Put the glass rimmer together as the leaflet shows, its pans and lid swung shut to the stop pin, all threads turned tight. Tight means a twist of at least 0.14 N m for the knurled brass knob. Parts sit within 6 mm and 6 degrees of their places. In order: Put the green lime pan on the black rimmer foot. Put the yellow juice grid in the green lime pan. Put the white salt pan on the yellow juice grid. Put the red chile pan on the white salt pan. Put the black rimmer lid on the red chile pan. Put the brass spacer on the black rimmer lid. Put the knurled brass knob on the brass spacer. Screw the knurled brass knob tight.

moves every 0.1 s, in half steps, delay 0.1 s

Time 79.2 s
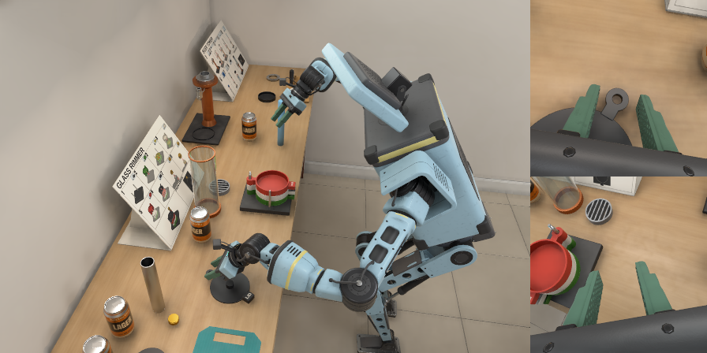C539 R515735623440575474459499591038e588716695 L460785480434572519528500596042e566746435

R538478566500476497500 L493508502
R526484546500482497500 L496506502
R517490530501488498500 L497504500
hold
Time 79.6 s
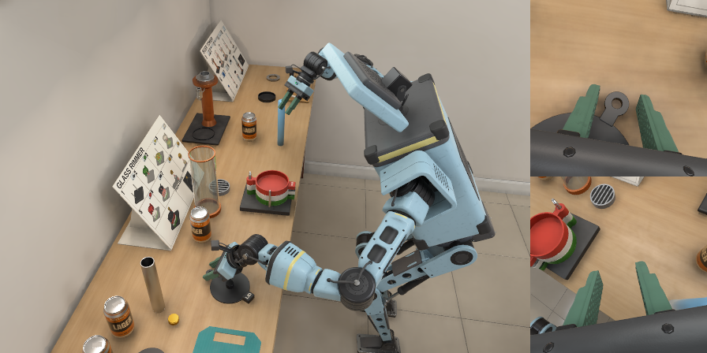C539 R522731635446576464445500583038e605716703 L459787481434572519528500596042e564747436

R502500504
hold
L500500500500500500460
L500500500500500500460
L500500500500500500466
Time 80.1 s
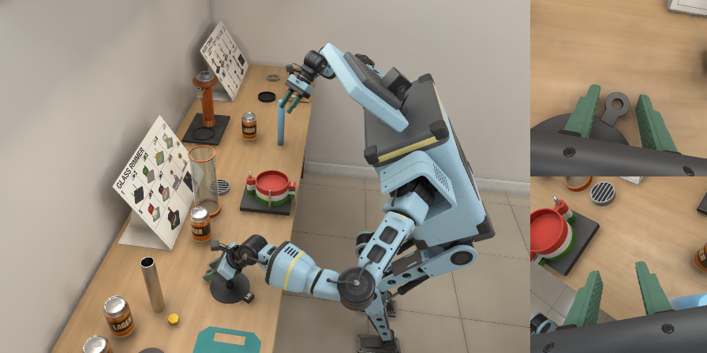C539 R522730636447577464444500583038e606716703 L458787481434572519528500596034e564747436

hold
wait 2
L500490500
L502476504
L507462516500498500500
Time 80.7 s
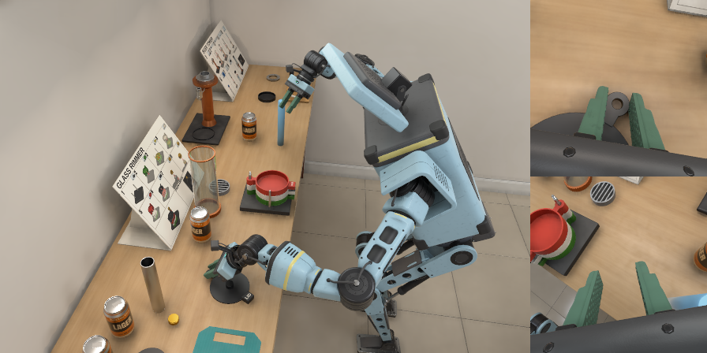C539 R522730636447577464444500583038e606716703 L458787481434572519528500596024e564747436

L514454530498494499500
L521450552500492497500
L527452570500488497500
L532458582498486499500
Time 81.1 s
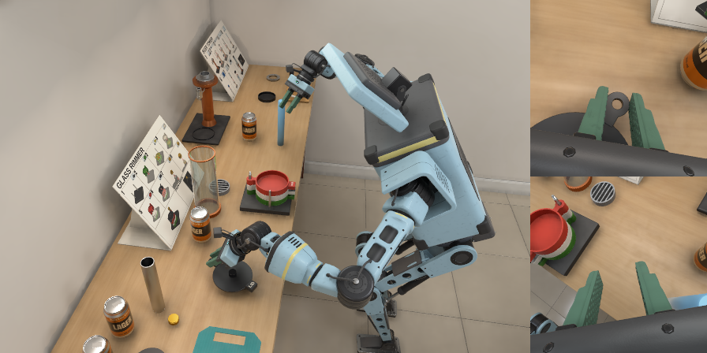C539 R522730636447577464444500583038e606716703 L461777487433573517524500597024e562745437

L536464588498484499500
L537466592500484497500
L537466592500484497500
L537466592498484499500
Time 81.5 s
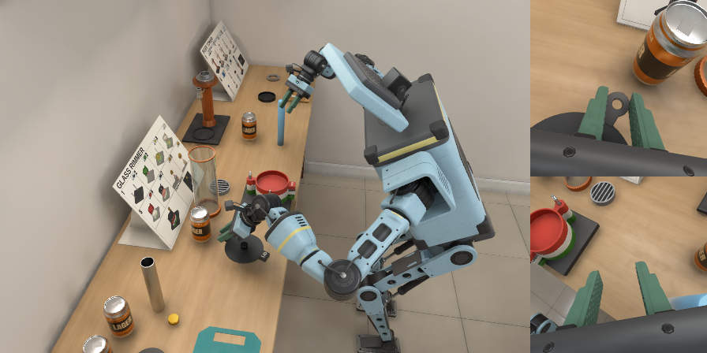C539 R522730636447577464444500583038e606716703 L468769506433573509513500599024e555748445

L537466592498484499500
L537466592500484497500
L537466592500484497500
L537468592498484499500
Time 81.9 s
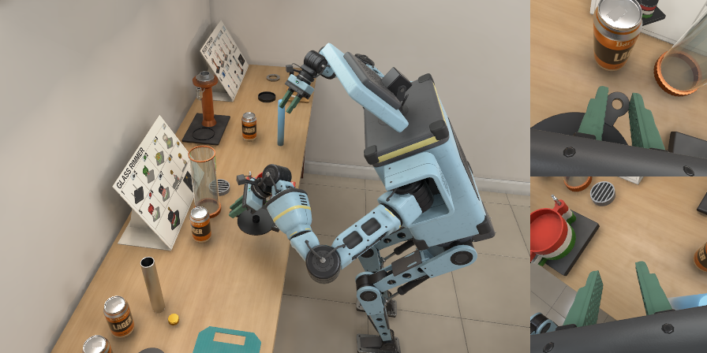C539 R522730636447577464444500583038e606716703 L476761526433574500501501600024e544749461

L539472593498484499500
L538476595500484497500
L539478596500484497500e468466599
L541482597498484499500e469438586
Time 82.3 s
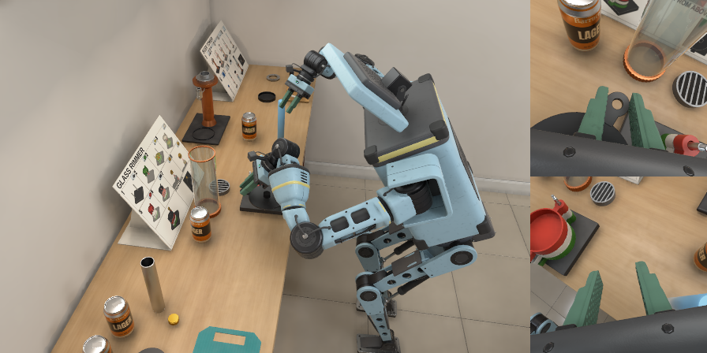C539 R522730636447577464444500583038e606716703 L484755546434574491488501599024e535747483

L540486595498484499500e471412583
L537490584500486497500e481416575
L530492570500488497500e491432569
L521496549501492498500e499458551
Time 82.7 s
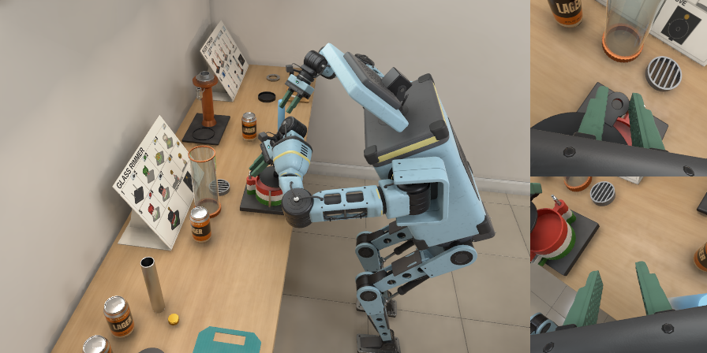C539 R522731636447577464444500583038e606716703 L492752566435574483476502597024e529731502

L514498533501496498500e501476533
L505500515501498498500
R500500500 L502500504
hold
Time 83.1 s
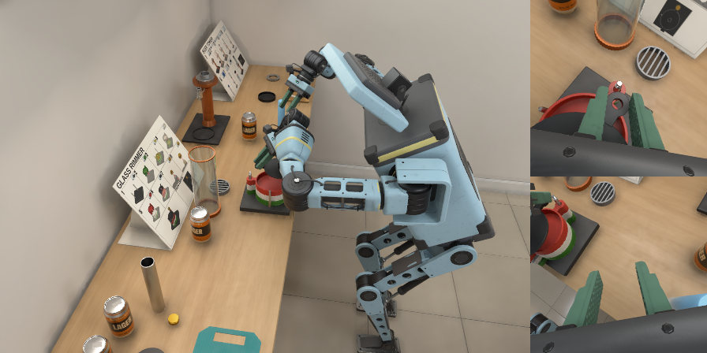C539 R522730636447577464444500583038e606716703 L496751574437575480472502596024e529725510

hold
L491502498
L483506496e498486493
L471510491e496476489
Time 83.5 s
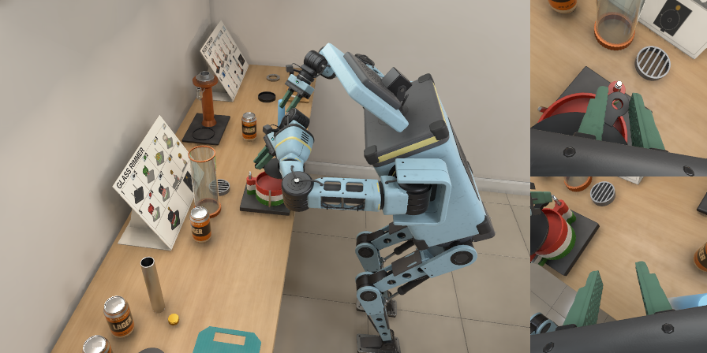C539 R522730636447577464444500583038e606716703 L495751574437575480472502596024e529725510

L465510491501498498500e496472489
L474514494e498482493
L485514496e499488492
L494518498e500492494
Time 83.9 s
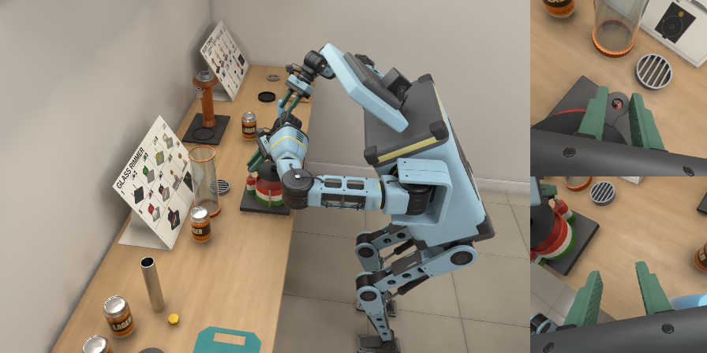C539 R522730636447577464444500583038e606716703 L489754572437575479471502596024e528720507

L498518499e500494497
L500516500e500494497
L502514501e500494500
L502512501e500498500
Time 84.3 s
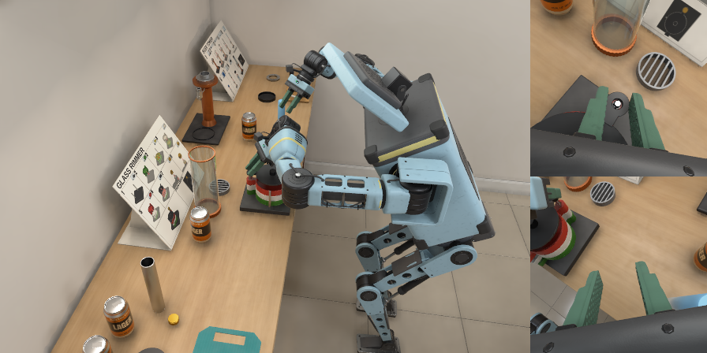C539 R522730636447577464444500583038e606715703 L488758572437575480471502596024e528719506

L500510500
hold
hold
hold
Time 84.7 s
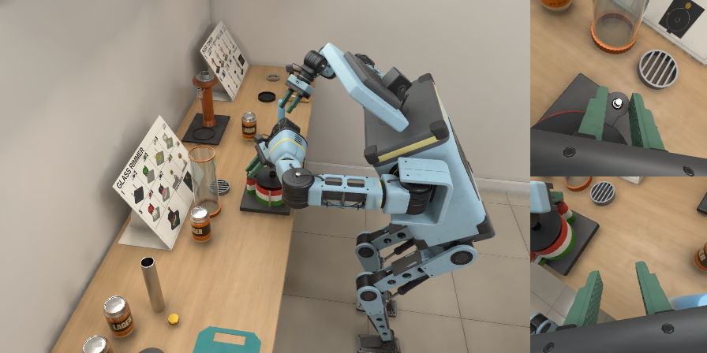C539 R522730636447577464444500583038e606715703 L488760572437575480471502596024e528719506

L500504500
L500508500
L500512500498502499500
L500512500500504500500
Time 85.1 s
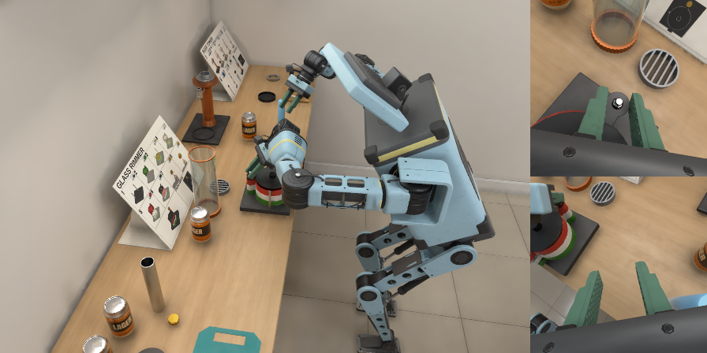C539 R522730636447577464444500583038e606715703 L488761572437575480471502596024e528720506

L500510500500506500500
L500506500500506500500
L502502501500504500500
L502500501500504500500
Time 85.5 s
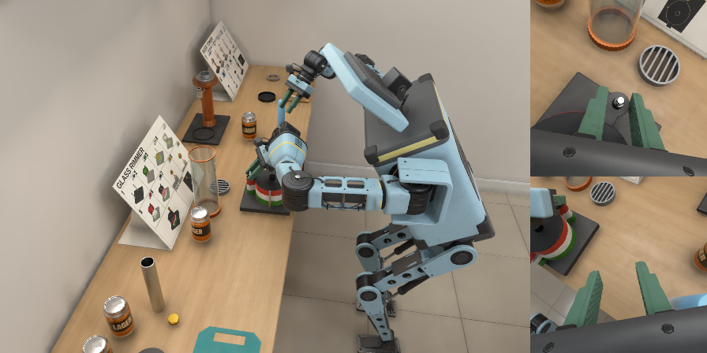C539 R522730636447577464444500583038e606715703 L488763572436575482475502597024e528721505

hold
hold
L500500500500500500514
hold
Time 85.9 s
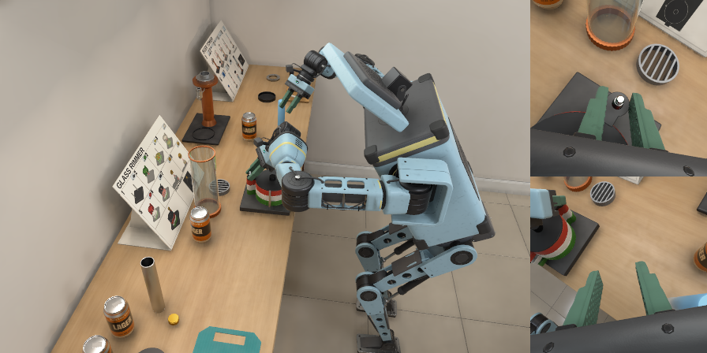C539 R522730636447577464444500583038e606715703 L488763572436575483476502597024e528721505

hold
hold
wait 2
R499498504500504500500 L500488500
R498494509499508502504 L500476497
